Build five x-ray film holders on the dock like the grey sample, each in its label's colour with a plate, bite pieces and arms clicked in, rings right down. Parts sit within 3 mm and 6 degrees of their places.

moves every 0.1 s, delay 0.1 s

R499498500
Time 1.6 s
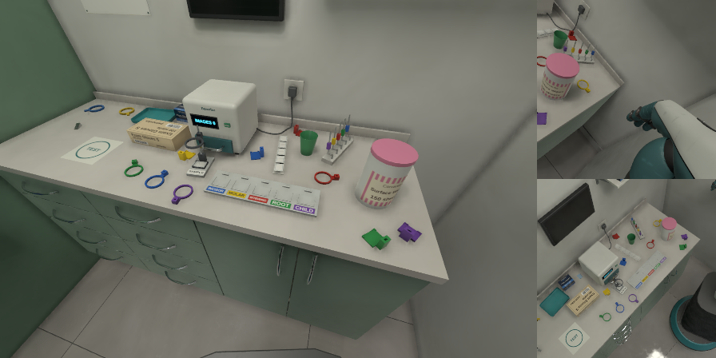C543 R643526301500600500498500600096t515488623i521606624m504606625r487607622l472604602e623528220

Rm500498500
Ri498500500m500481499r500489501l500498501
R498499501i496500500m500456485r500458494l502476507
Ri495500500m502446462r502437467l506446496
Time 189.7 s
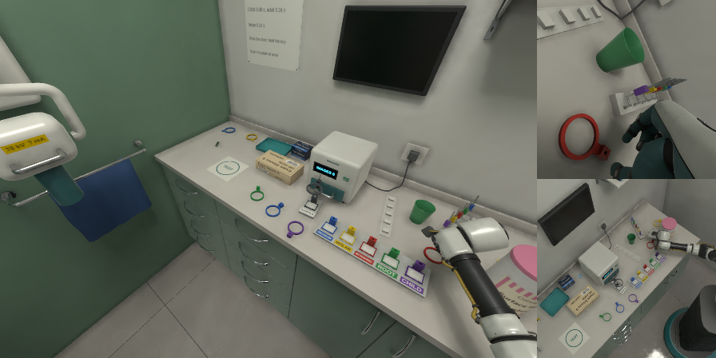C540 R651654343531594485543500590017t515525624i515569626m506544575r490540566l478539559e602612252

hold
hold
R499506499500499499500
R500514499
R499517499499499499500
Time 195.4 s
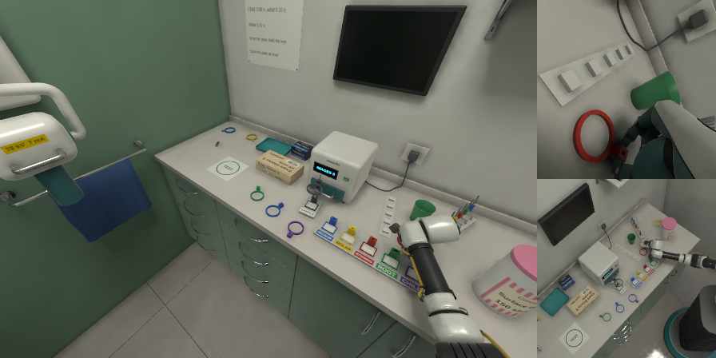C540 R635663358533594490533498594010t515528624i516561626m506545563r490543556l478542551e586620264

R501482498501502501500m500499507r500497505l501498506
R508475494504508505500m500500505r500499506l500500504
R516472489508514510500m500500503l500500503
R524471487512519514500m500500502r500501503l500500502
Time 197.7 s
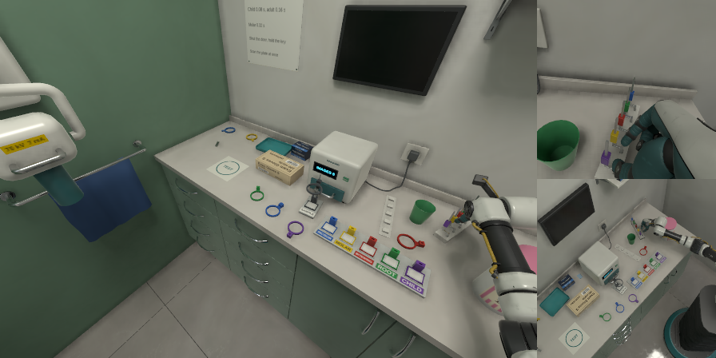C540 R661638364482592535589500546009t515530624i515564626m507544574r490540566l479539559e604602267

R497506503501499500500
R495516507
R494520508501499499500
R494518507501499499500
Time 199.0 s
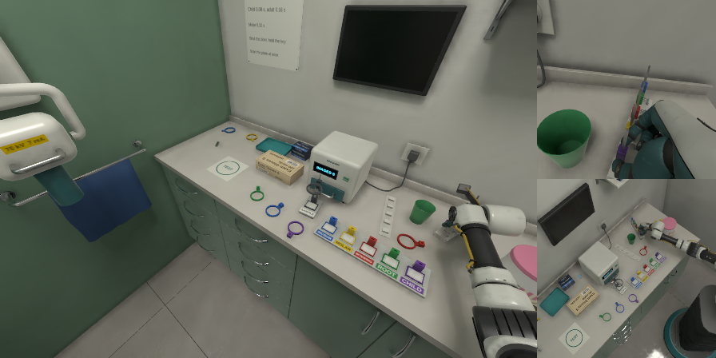C540 R658649369482592536588499548009t515530624i515563626m507544574r490540566l479539559e598604273

Ri501494500
Ri500496500
Rt500503499i500495498m500500499
Rt501508497i501491496m500500497r500500497l500500498
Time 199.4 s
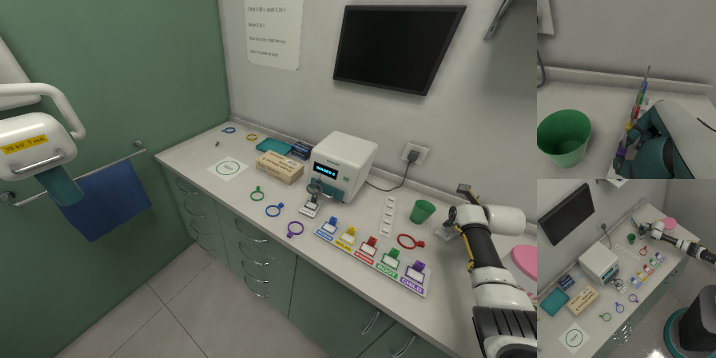C540 R659649369482592536588499548003t515533625i516558626m507544574r490540566l479539559e599604273

Rt501512496i502489495
Rm500500497r500500497l501500497
R498495499i502490497m500500497r500500497
R498490499m500500497r500500497l501501498
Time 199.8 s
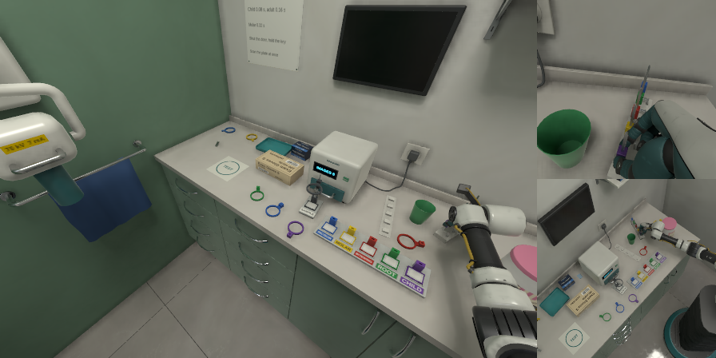C540 R658649369482592536588499548002t515534624i516557625m507544570r490540562l479539556e599604273

R499485499m500500497r500500497l500500498
R498482499
R498485499m500500497r500501497l500500498
hold
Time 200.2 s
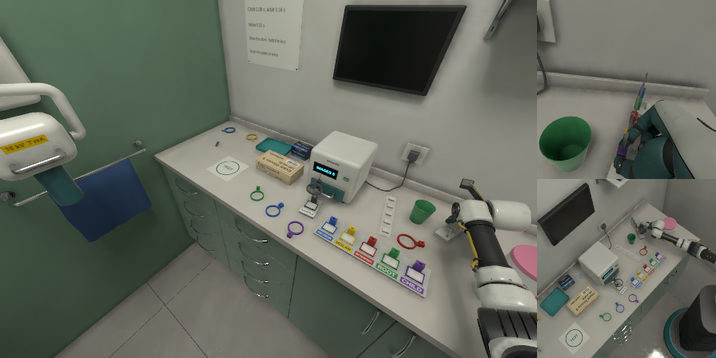C540 R658643369482592536588499548001t515534624i517557625m507544567r490540559l479539554e600603272

Rt502510497m500500497r500501498l500501498
hold
Rm500501498r499501499
R498496499
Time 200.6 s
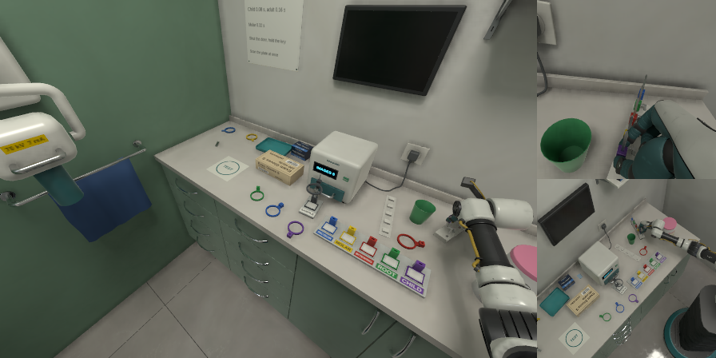C540 R658643369482592536588499548002t515534624i517557625m507544564r490541557l479540552e600603272

R494491499499501501500m500501498r499501499l500501499
R488486499496503501500
R478487498493507502500
R468491497492512502500
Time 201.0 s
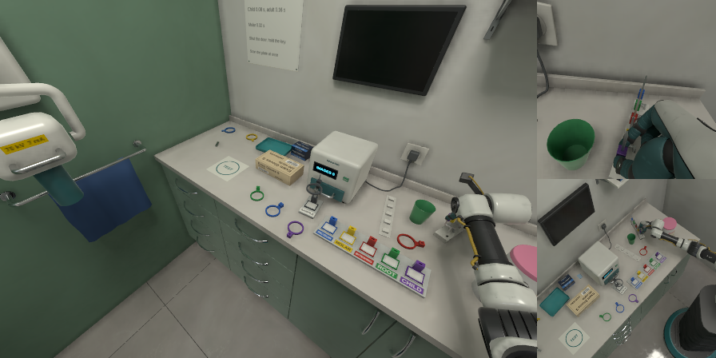C540 R654639369482593532590503544002t515534624i517557625m507545562r490542556l478541551e599604272

R462495496491516502500
R460497497492517501500
R457497499495518500500
R454497501497519499500
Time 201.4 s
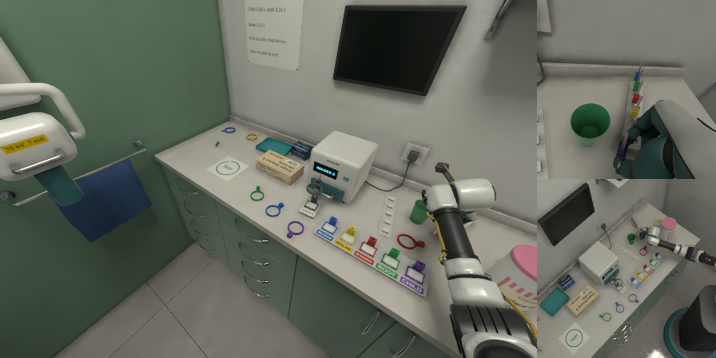C540 R638638368487596527598507521002t515534624i517557625m507545562r490542556l478541551e589610276

R450495505499519498500
R449494509502516497500
R455494510503512497500
R466495508502508498500
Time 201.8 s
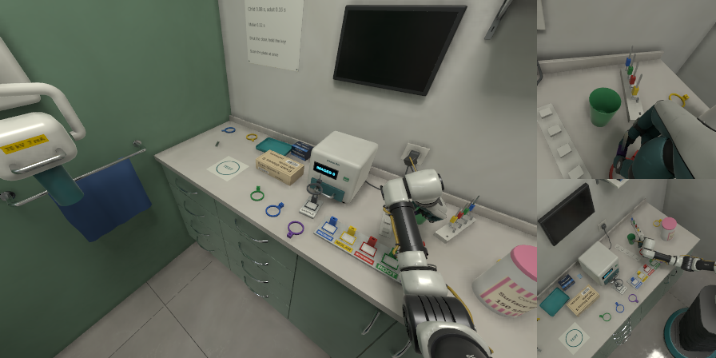C540 R620637371497595530600504498002t515534624i517557625m507545562r490542556l478541551e573615283

R482496505
R493498501501501500500
hold
hold
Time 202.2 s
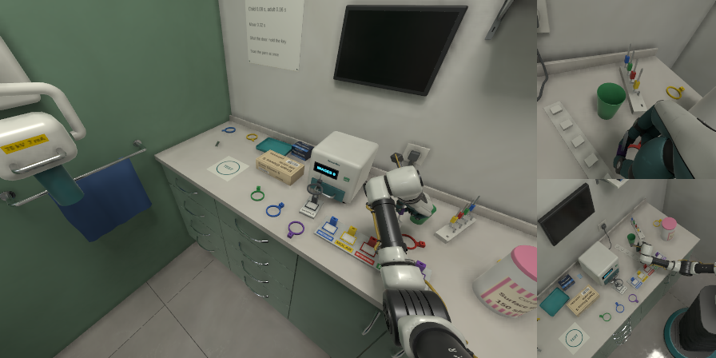C540 R615636373499595532600503494002t515534624i517557625m507545562r490542556l478541551e569615285

hold
B499498500
B496493500
B492485500
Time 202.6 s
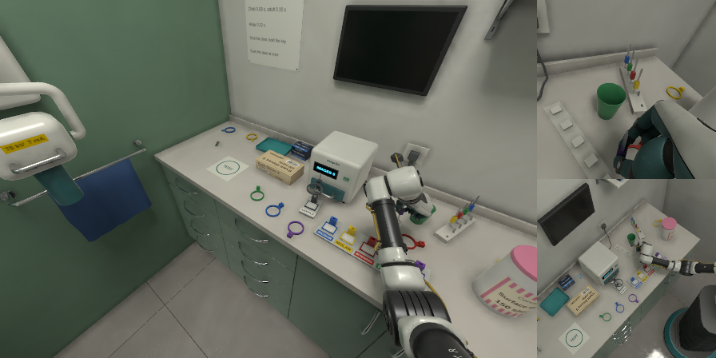C540 R616636372499595531600503494002t515534624i517557625m507545562r490542556l478541551e570615284

B488478500
Rt503511497r500501499 B485472500
B482467500
B481464500
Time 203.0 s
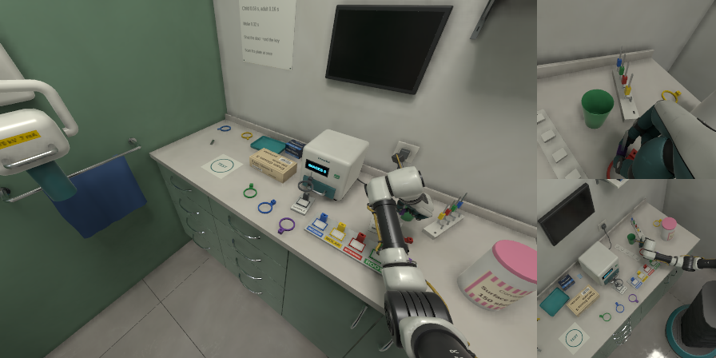C540 R616636372499595532600503494002t516534624i517557625m507545562r490542556l478541551e569615285

B481464500
B482466500
B483469500
B486474500
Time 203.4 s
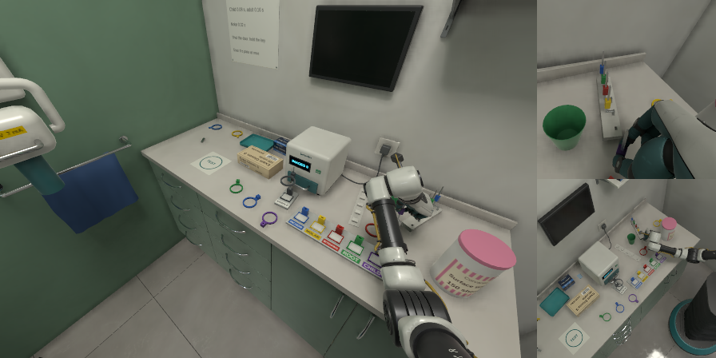C540 R615636373499595532600503494002t516534624i517557625m507545562r490543556l478541551e567615286

B490481500
R497498500 B494488500
hold
hold
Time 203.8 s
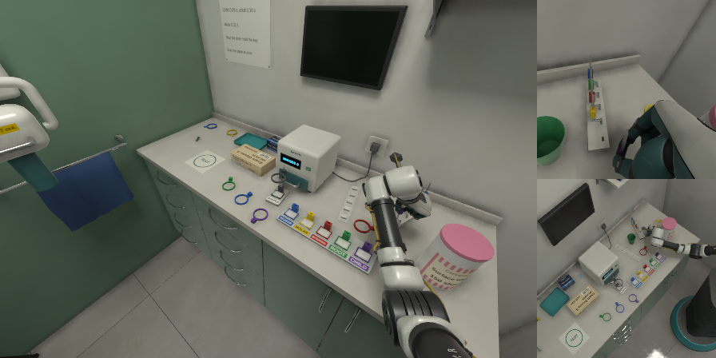C539 R614636373499595532600503494002t516534624i517557625m507545562r490543556l478541551e567615286

hold
hold
hold
Rt501510497
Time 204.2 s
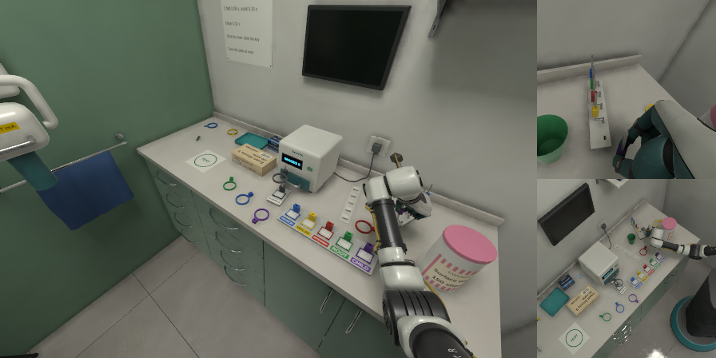C540 R615636373499595531600503494002t516534624i517557625m507545562r490543556l478541551e570615285

hold
hold
hold
R492498495501505499500
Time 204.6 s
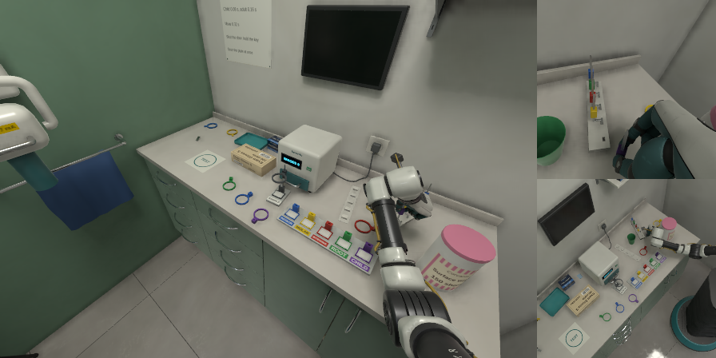C540 R615636373499595532600503494002t516534624i517557625m507545562r490543556l478541551e569615285

R484498490503511498500
R473497483504518497500
R464495478505525496500
R457497474506529495500
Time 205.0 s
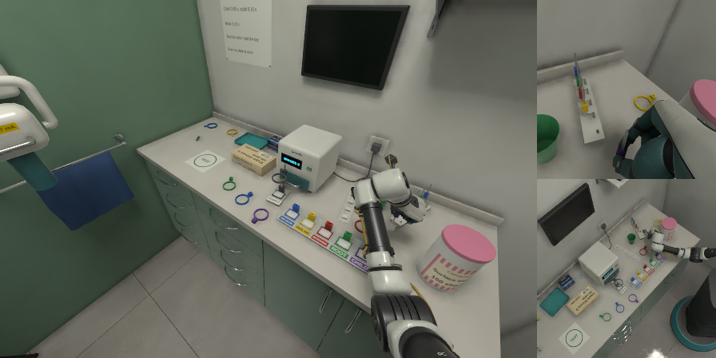C540 R606636367511593535596500470002t516534624i517557625m507545562r490543556l478541551e559619284

R454499473507530494500
R458498474506529495500
R466496478503525497500
R477499484501518499500
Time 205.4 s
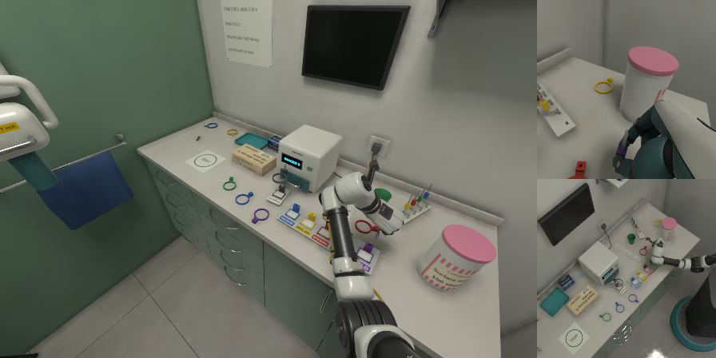C540 R591635357531589535577498436002t516534624i517557625m507545562r490543556l478541551e545621283

R486502489500512500500
R493501493499507500500
hold
hold
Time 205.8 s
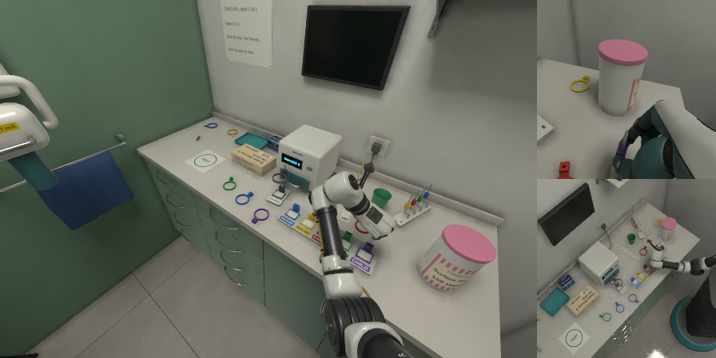C540 R587636354535589530569498427002t516534624i517557625m507545562r490543556l478541551e541621284

hold
hold
hold
R499499500
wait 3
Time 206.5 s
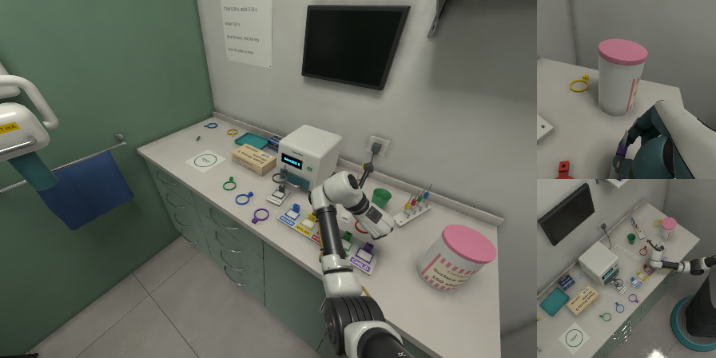C540 R587636354535589530569498427002t516534624i517557625m507545562r490543556l478541551e541621284

R500499499
R500501498501499500500t500510497
R500503498
R499503498
R499503499
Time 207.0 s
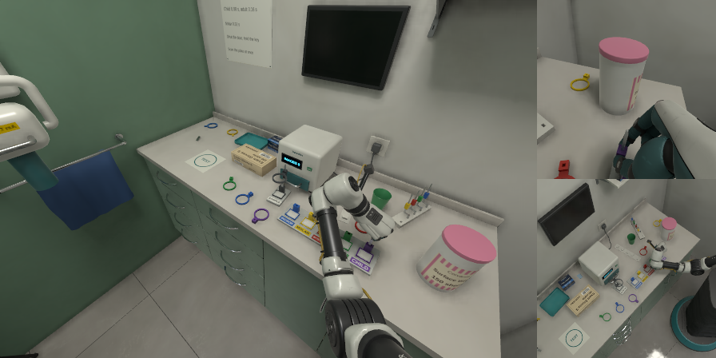C540 R587638354534589531569498428002t515534624i517557626m507545562r490543556l478541551e542621283

R499503499
R499503499
R499503499
R499503499
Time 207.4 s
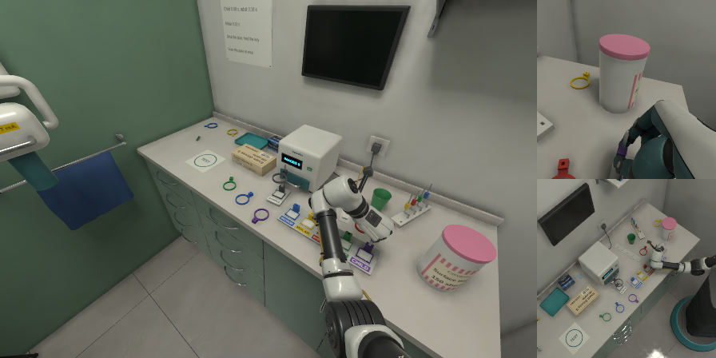C540 R587640354534589531569498428002t515534624i517557626m507545562r490543556l478541551e542622283

R499503499
R499502499
hold
hold
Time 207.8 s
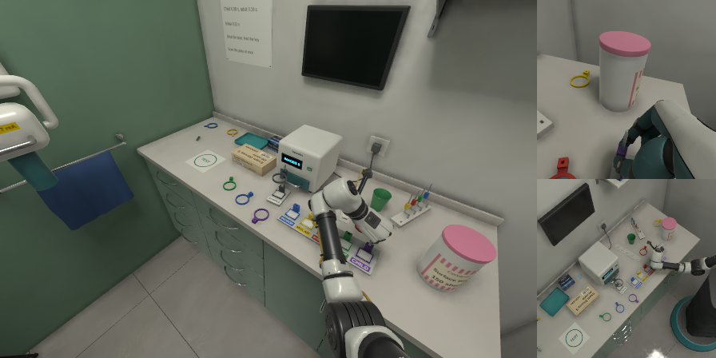C540 R587641354534589531569498428002t515534624i517557626m507545562r490543556l478541551e542622282

R499501499t502513496i502486495m500500501
R499504499t503522491i504477489m500499502r500500501l500500501
R498506498t504528487i505472485m500499501
R498508497
R497511497t503529487r500501499l501500499
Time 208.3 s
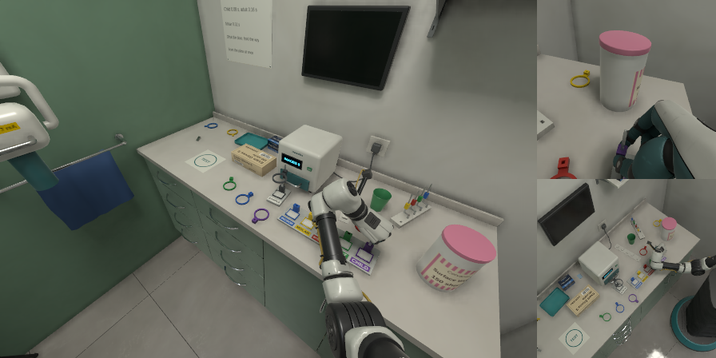C540 R588642354535588532569499428000t516535623i516556625m507544564r490543557l478541552e542622282

R497512498i505472486m500501499
R497509498
R498505498
R498505499
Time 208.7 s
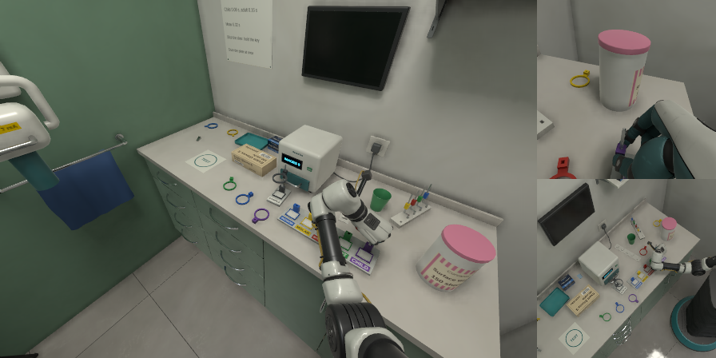C540 R588642354535588532569499428001t517535623i517557625m507545563r490543556l478541551e542622282

hold
hold
R499498500500500500500
hold
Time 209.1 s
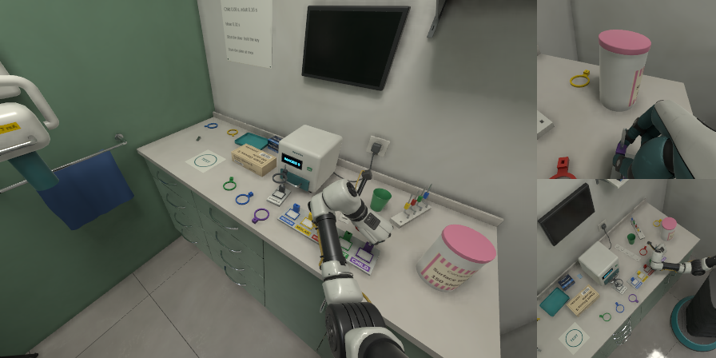C540 R588642354535588532569499428001t516535623i517557625m507545563r490543556l478541551e542622282

hold
R499500499
hold
R499498499
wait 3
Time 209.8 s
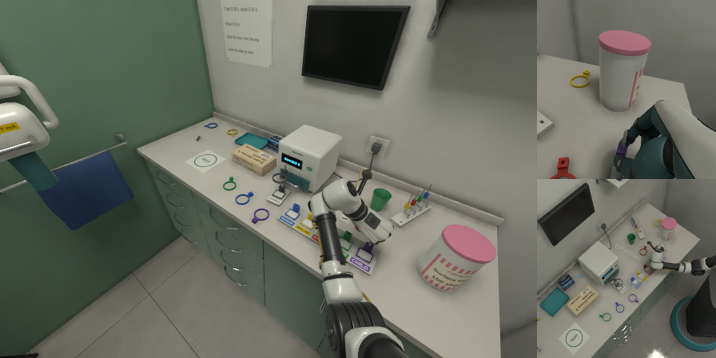C540 R588642354535588532569498428001t516535623i517557625m507545563r490543556l478541551e542622282

R499498499
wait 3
Rt504524490i504475488
Rt501510497i501489496
Rt500499500i500501500
Rt500497500i501503500
Rt500496500i500504500
hold
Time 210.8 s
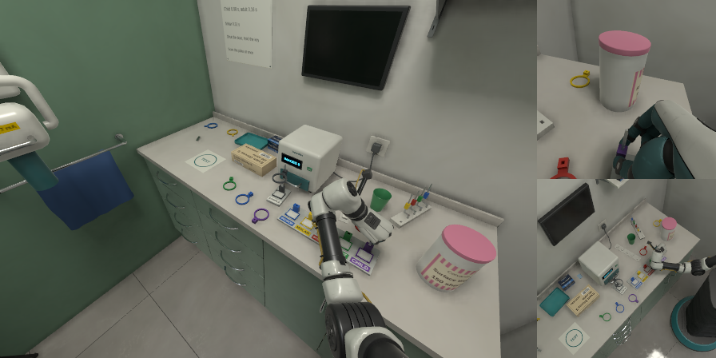C540 R588642354535588532569499428005t515533624i517560625m507545563r490543556l478541551e542622282

Rt500499500i499503500m500500501
Rt500499500m500501503r500499502l501498503
Rm500498506r500498506l500498505
R496496496499500500500t500499501m500498508r500498504l500499504
R493492493499499501500r500498506l500500502
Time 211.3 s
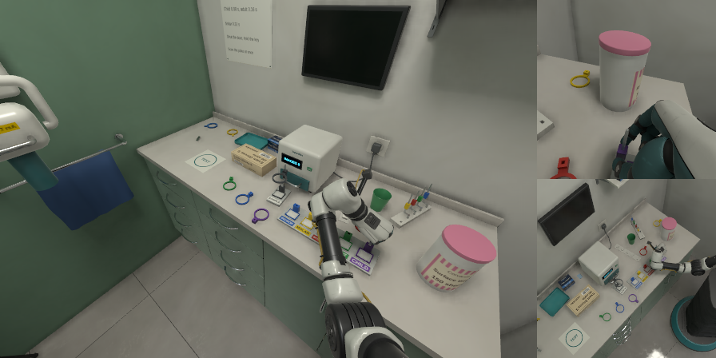C540 R588642354535588532569499428009t515531624i516563625m507545566r490542558l479540553e542622282

R489480490502495499500i499500500m499501503r500499505l500500502
R488466488505489497500m499500502
R494457489505481495500m500500502r500500502
R504455492503474495500m500500502l501500502
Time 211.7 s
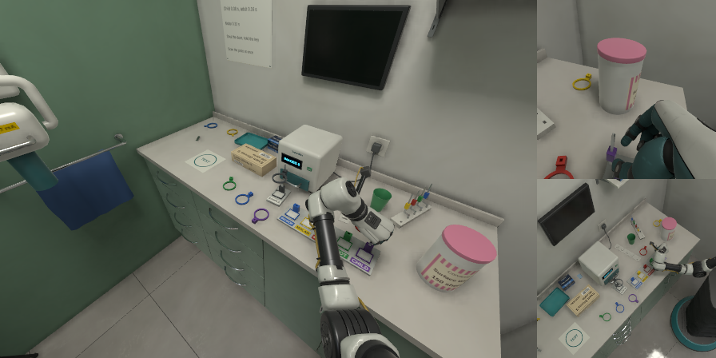C540 R584632350533586538577499436009t515530625i515564625m506544572r490540565l478540557e538626276

R519463505500470496500
R532475519497469499500m500500501
R541489528495473501500l500500501
R545499531495476501500
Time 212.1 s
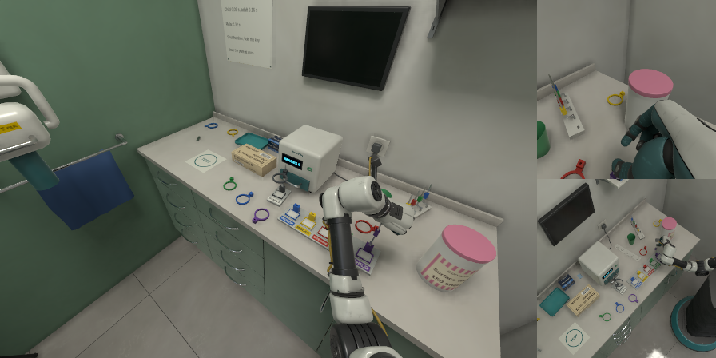C540 R591620354520586548595496468009t515530625i515564625m506544574r490540566l479539558e547627275

R546508530495479501500
R546513527496481500500
R546516525497481500500
R547518525497480500500
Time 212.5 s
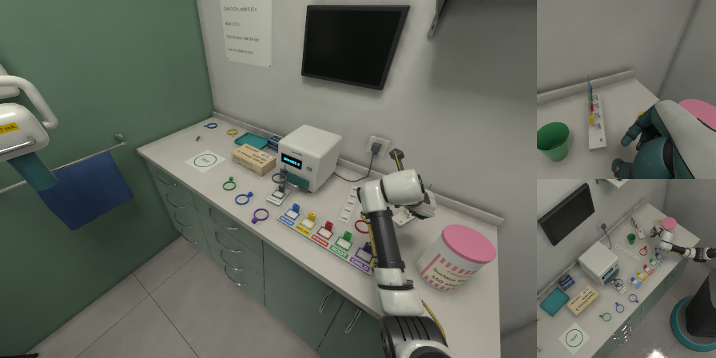C540 R608623366503589545600496500009t515530625i515564625m506544574r490540566l479539559e569622276

R546519527498479500500
R545519529498478500500
R539516527498481501500
R531513524499485502500
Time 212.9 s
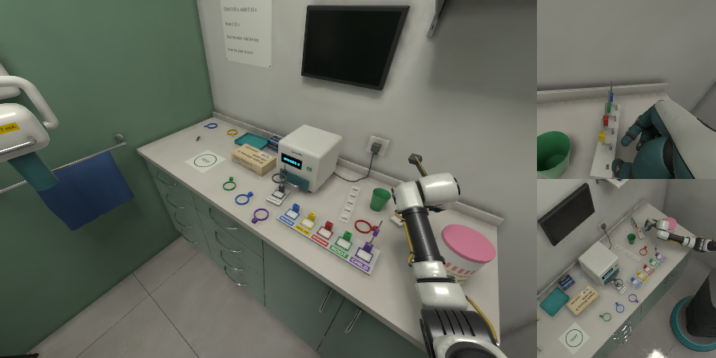C540 R627631377490591540595497530009t515530625i515564625m506544574r490540566l479539559e584614277

R517512518499490502500
R508511512499494501500
R502507506
hold
